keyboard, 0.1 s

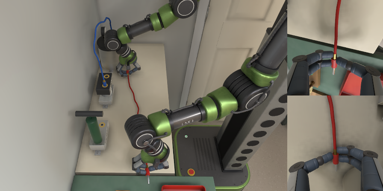R -87 805 857, -6 100 1, -98 -6 -17, 7, tips 0 -12 126, 12 11 129, -12 13 130. L 10 755 310, -21 97 -9, 97 22 5, 6, tips 0 10 125, 12 -12 130, -12 -14 130. Base. Camera 1662, 0 75 66, 100 0 0

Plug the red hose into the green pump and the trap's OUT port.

R> r3 x7 L> a2 r2 w1 j2 x6
